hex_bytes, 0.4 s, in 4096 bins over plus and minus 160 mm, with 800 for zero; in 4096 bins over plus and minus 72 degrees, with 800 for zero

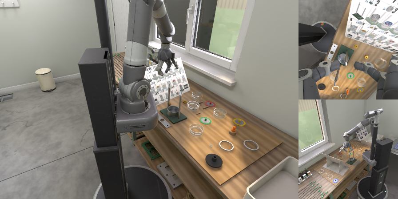R 102 486 1102, 0 100 0, 59 0 81, 36, tips 0 -34 158, 30 122 159, 0 26 160, -30 125 157. Base. Camera 780, 0 53 85, 100 0 0

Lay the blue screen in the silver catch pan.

D4A97E6CE7FB7FF751D2080083D804800800800800800800800800800800800800
